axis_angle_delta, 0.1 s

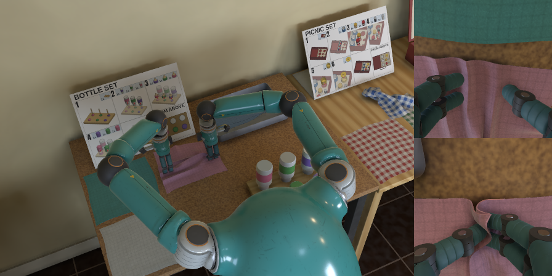R 562 -31 16, 0 -1 -100, -100 5 0, 0, tips 0 -5 140, 12 7 144, -12 5 145. L 585 148 33, 0 0 -100, 100 -9 0, 41, tips 0 30 145, 12 -28 147, -12 -29 147. Base. Camera -560 433 1405, 63 -26 -73, -43 -90 -6

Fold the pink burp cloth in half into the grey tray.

right position: 0.1 -0.2 -0.3; rotation: -0.95 -0.03 -0.32 0.2; thumb: 0.0 2.0 -1.2; index: 0.0 -1.7 -0.8; middle: 0.0 -2.2 -1.1
left position: 0.1 0.0 -0.4; rotation: 0.13 0.98 0.11 0.1; gripper: 3.2; thumb: 0.0 -0.8 -0.2; index: 0.0 0.6 -0.1; middle: 0.0 0.6 -0.1
